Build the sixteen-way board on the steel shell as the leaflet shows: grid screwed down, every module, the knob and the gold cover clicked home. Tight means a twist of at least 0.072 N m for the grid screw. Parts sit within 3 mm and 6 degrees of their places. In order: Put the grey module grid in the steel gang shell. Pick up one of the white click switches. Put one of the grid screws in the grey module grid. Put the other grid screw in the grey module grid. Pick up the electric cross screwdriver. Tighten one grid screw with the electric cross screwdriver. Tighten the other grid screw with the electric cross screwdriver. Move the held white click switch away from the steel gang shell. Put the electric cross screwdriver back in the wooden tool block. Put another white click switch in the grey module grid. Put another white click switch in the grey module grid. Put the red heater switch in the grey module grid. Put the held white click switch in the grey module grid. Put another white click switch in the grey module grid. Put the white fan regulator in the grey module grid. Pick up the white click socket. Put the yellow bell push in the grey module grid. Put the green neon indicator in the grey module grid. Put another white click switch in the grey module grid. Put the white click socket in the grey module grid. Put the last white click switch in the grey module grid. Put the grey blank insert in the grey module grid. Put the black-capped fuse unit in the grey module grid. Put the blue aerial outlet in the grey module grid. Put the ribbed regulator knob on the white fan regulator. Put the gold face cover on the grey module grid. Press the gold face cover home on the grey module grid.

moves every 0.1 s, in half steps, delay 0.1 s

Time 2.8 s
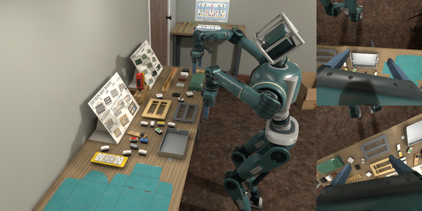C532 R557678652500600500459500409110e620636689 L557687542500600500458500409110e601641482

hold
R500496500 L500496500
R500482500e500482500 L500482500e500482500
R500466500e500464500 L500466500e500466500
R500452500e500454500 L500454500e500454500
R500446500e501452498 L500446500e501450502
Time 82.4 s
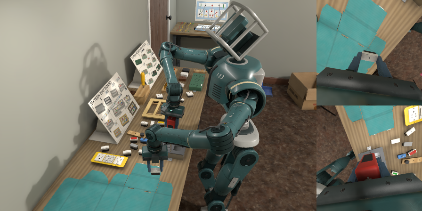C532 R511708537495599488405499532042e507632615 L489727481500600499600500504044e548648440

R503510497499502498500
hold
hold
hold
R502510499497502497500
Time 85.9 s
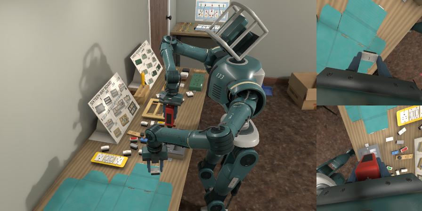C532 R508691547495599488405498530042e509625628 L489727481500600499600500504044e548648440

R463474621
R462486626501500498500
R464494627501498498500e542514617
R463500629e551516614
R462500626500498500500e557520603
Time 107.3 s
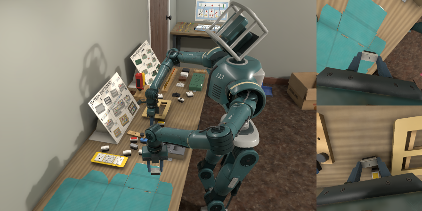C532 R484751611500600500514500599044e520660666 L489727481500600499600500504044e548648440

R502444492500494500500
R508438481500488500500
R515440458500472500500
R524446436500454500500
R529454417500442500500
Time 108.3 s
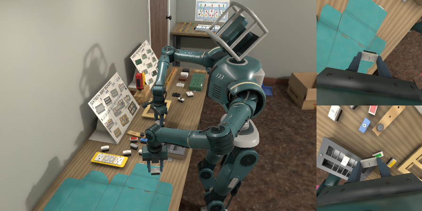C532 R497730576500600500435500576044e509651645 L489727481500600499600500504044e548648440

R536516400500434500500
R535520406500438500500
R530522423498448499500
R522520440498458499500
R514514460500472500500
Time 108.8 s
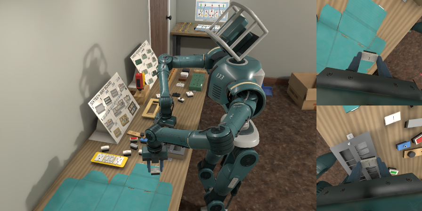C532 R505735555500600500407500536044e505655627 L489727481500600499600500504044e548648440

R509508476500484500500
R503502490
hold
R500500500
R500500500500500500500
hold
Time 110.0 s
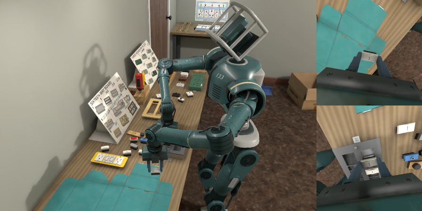C532 R506742550500600499403501526044e505660620 L489727481500600499600500504044e548648440

R500510500
hold
R500502500
hold
hold
R500512500
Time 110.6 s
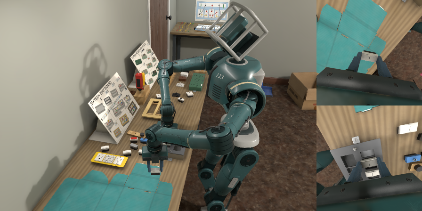C532 R506743550500600499403501526044e505661620 L489727481500600499600500504044e548648440

R500524500
R502532501
R502534501
R502538501
R502534501
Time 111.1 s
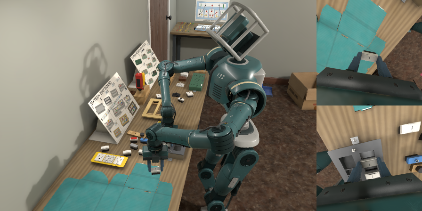C532 R506745550500600499403500526044e506662619 L490726481499600499600501504044e548648440

R502520501
R502506501
R502502501
hold
hold
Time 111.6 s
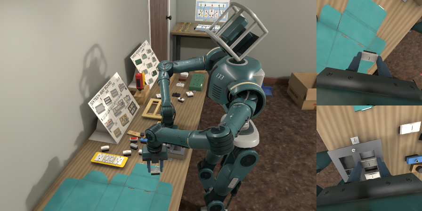C532 R506745550500600499403500526044e506662620 L489727481500600499600500504044e548648440

hold
hold
R502498501
R502496501
hold
hold
hold
R500500500500500500500
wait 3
R500500500500500500510
R500500500500500500509
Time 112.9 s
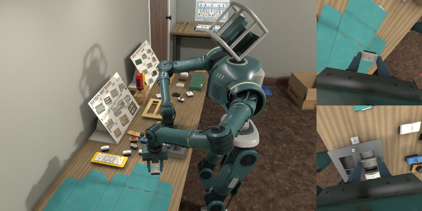C532 R506745550500600499403500526045e506662620 L489727481500600499600500504044e548648440

hold
hold
R500494500
R502482501
R499468502
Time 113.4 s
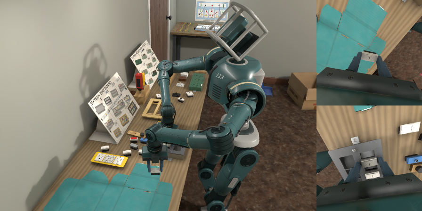C532 R506744550500600499403500526053e506661620 L489727481500600499600500504044e548648440

R493458504500498500500
R479460508501496498506
R459474519501494498500
R432490530500492500500
R411504540500488500500
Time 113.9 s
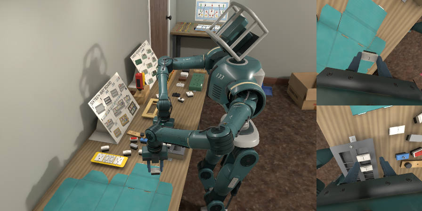C532 R500736553500600499402500522059e505657623 L489727481500600499600500504044e548648440

R399514545500484500500
R394520547500484500500
R396520546500484500500
R401518545501486502500
R413516538501488502500
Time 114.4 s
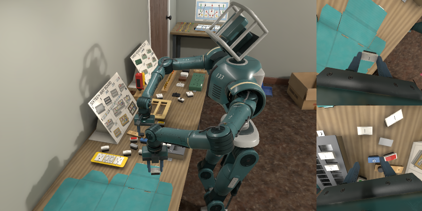C532 R470741567500600500400500508059e506661628 L489727481500600499600500504044e548648440

R431512529499490502500
R449508522499492502500
R469506514500494500500
R483502507
R493502504
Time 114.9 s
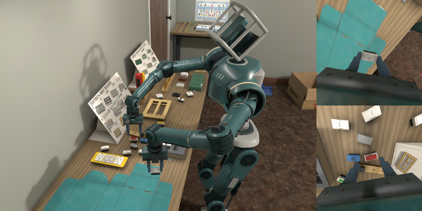C532 R458743572501600500400501501059e506664625 L489727481500600499600500504044e548648440

hold
hold
R501500498
hold
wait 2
R498516499499496502495
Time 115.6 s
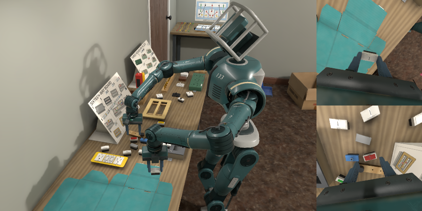C532 R458743572500600500400500501059e506664624 L489727481500600499600500504044e548648440

R494532498501492502500
R496540499
R498536499500496500500
R500528500
R500516500
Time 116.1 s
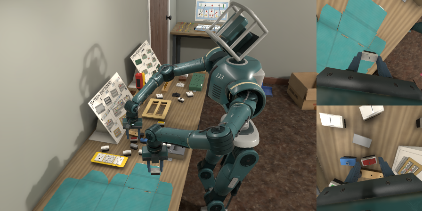C532 R457751572500600500400500497054e507669621 L489727481500600499600500504044e548648440

R500508500
hold
hold
R500500500500500500476
hold
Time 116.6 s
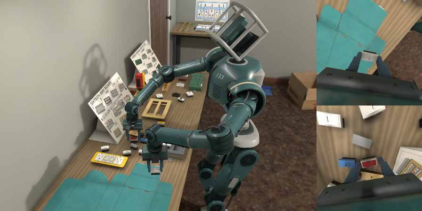C532 R457753572499600500400499497050e507670620 L489727481500600499600500504044e548648440

hold
hold
hold
hold
R500482500
R500464500
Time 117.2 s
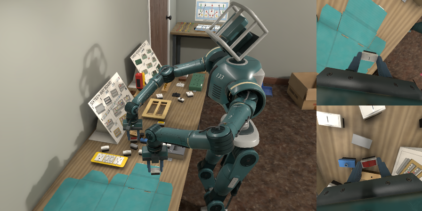C532 R457751572499600500400499497044e507669621 L489727481500600499600500504044e548648440

R504448499500502500500
R514442494
R535438490501506498500
R558438482501510498500
R583450475500514500500e498456533
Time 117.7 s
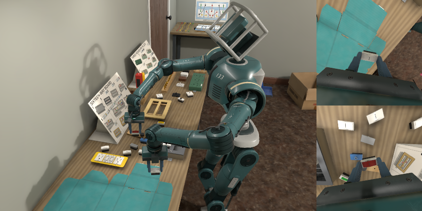C532 R464736569499600500400499501044e506659628 L489727481500600499600500504044e548648440

R600464468500516500500e501462525
R611480465501518498500e500476508
R613494465501518498500e500488500
R610512467499518498500e498498491
R600522468499516498500e498506485
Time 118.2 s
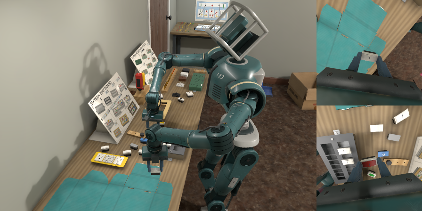C532 R492732561499600500401499517044e506653630 L489727481500600499600500504044e548648440

R581524474501512498500
R561520479500510500500
R541518487500506500500
R525512493500504500500
hold
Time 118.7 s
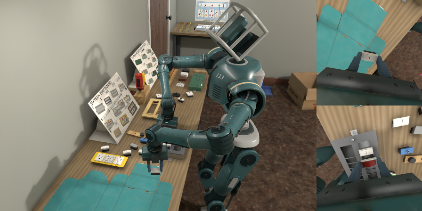C532 R507736556500600500403500525044e505655626 L489727481500600499600500504044e548648440

hold
hold
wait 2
R500510500499500498500
R500522500
R501526502
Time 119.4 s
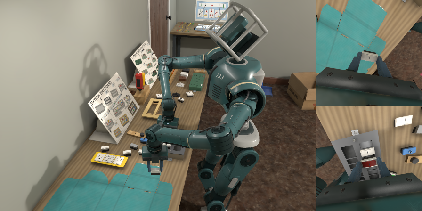C532 R507739556501600500403501525044e505657626 L489727481500600499600500504044e548648440

R502524501
R500516500
R498510499
hold
hold
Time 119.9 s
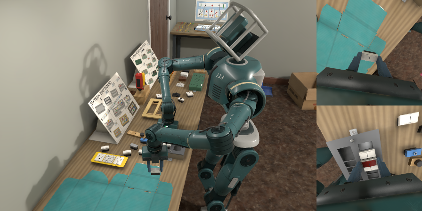C532 R507743556501600499403501525044e506660625 L489727481500600499600500504044e548648440

hold
R502512501
R502526501
R502534501
R502534501
R501536502
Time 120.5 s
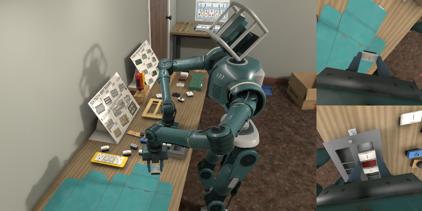C532 R507745556500600500403500525044e506661625 L490726481500600499600500504044e548648440

R501532502
R501518502
R501504502
R501502502
R502500501
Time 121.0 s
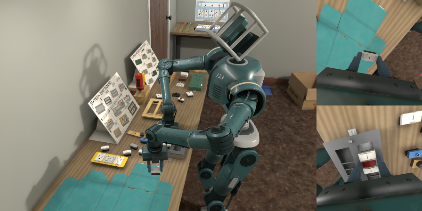C532 R507745556500600499403500525044e506662625 L489727481500600499600500504044e548648439

hold
hold
R502498501
R502496501
hold
hold
hold
R500500500500500500500
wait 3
R500500500500500500510
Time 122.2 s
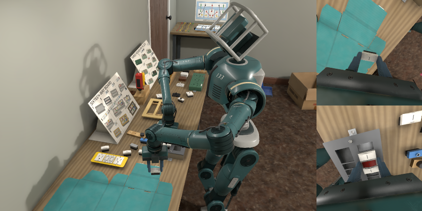C532 R507745556500600499403500525044e506661625 L489727481500600499600500504044e548648440

R500500500500500500509
hold
hold
R500494500
R502478501501500498500
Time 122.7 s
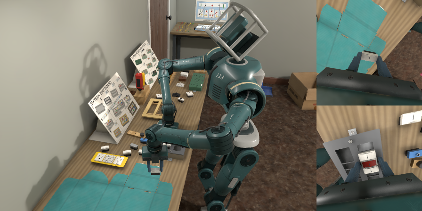C532 R508745556500600499403500525053e506661625 L489727481500600499600500504044e548648440

R501462504
R496452513
R491454531500500500520
R482462559
R473474588
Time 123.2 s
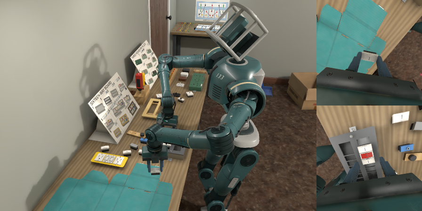C532 R506734563500600499403500525068e506654634 L489727481500600499600500504044e548648440

R467484609501500498500
R464490619
R465490623
R465490623e550480597 Le500502500
R462490624
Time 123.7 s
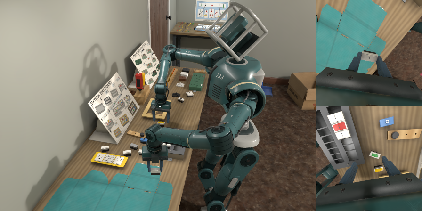C532 R498731590501600499403501525073e514651656 L489727481500600499600500504044e548648440

R462490624
R463490622
R463490622
R467490617
R468490607
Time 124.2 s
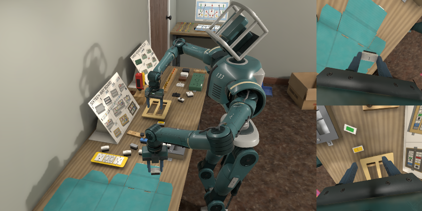C532 R487728626501600499403501525073e533648680 L489727481500600499600500504044e548648439

R473492588
R480494565
R488496540
R494498521
R497500510
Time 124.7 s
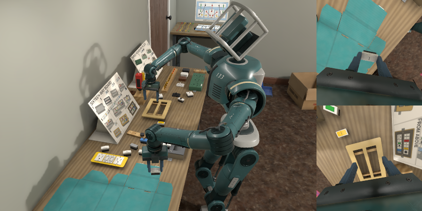C532 R483726642501600499403501525073e539649685 L489727481500600499600500504044e548648439

hold
hold
hold
B495500493
B486501477
B475503459
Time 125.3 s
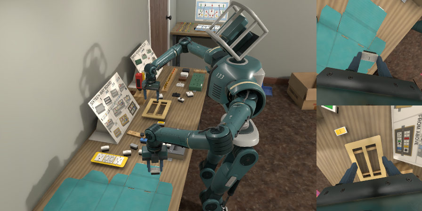C532 R484727644501600500404501527073e541649685 L489727482500600499600500502044e548648440

B466504445
B461504437
B461504436
B464504441
B471503453
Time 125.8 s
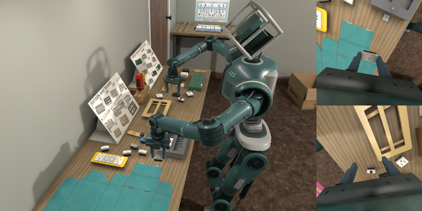C532 R527726666500600499412500548073e593649693 L494726507499600499598500479044e541648453

B481502468
hold
hold
hold
hold
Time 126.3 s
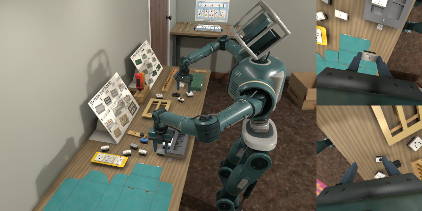C532 R537726669500600500415501553073e605649693 L495727513500600499596500474044e539648456

hold
hold
hold
L509510534
L520522571
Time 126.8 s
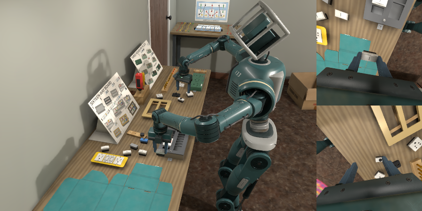C532 R537726669500600500415501553073e604649693 L496727513499600499597500474044e539648456

L529530599
L530534607
L528530600501498498500
L524524580e466508565
L517516555e478502546
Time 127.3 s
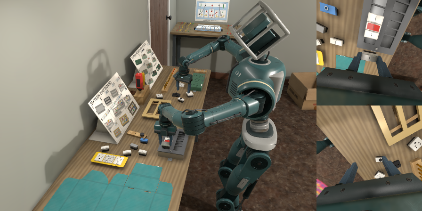C532 R537726669500600500415501553073e605649693 L503735539500600499597499474044e529652472

L507508531e489502522
Re500498500 L503504511502500501500e498508506
L501500502e499502502
Le499496502
L500502500
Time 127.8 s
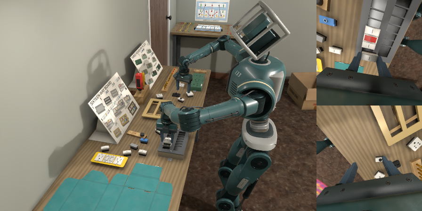C532 R538726669500600500415501553073e605649693 L505737545500600500597500475044e526653478

hold
hold
hold
L492502500500502500500
L485506502500504500500
L489512503
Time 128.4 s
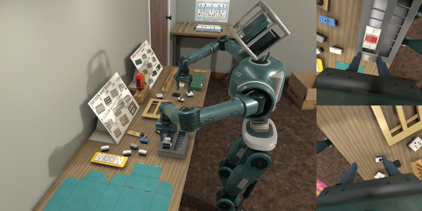C532 R537726669500600500415501553073e605649693 L504737545500600500596500474044e526653478

L498518501
L500526500
L500530500
L500524500
L500514500
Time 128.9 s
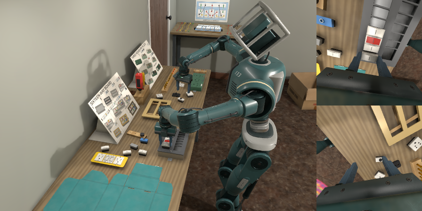C532 R537726669500600500415501553073e605649693 L503743545500600500596500473044e525656480

hold
hold
hold
L498496499
L498486499
